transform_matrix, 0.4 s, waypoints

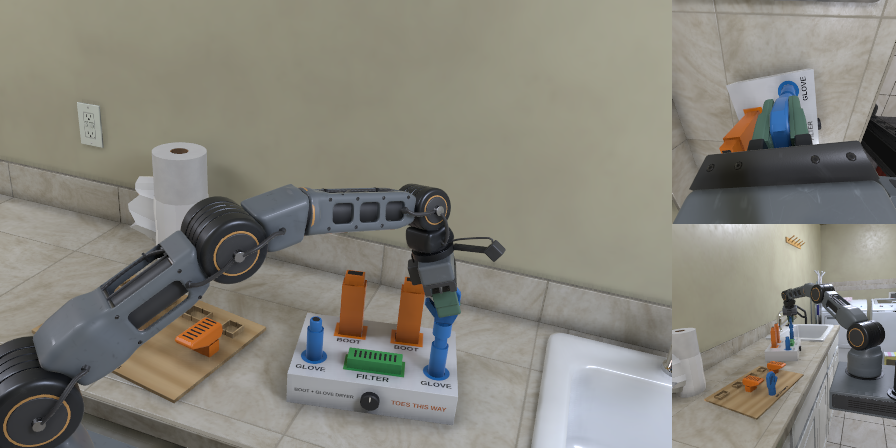R 546 -442 208, 8 -34 -94, -98 -22 0, 15. Base. Camera -450 -578 809, 85 30 -42, 36 -93 6
matrix: 0.206 -0.975 0.077 0.546 -0.914 -0.220 -0.341 -0.442 0.349 0.000 -0.937 0.208; gripper: 0.015
base: 0.000 0.000 0.000

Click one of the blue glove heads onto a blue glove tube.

matrix: 0.206 -0.976 0.077 0.546 -0.914 -0.220 -0.340 -0.442 0.349 0.000 -0.937 0.201; gripper: 0.007
